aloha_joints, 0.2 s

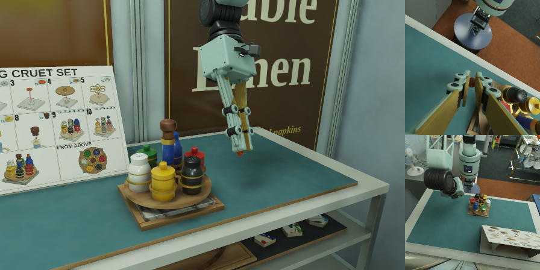R joints -1 47 86 5 77 -23, 742 40 136, -51 8 -86, -29 92 26, 12. Torso joints 161. Camera 174 451 381, 83 -45 -32, -47 -88 3
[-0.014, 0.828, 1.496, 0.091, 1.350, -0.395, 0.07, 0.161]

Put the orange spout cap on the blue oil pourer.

[-0.032, 0.761, 1.549, 0.124, 1.235, -0.497, 0.05, 0.161]
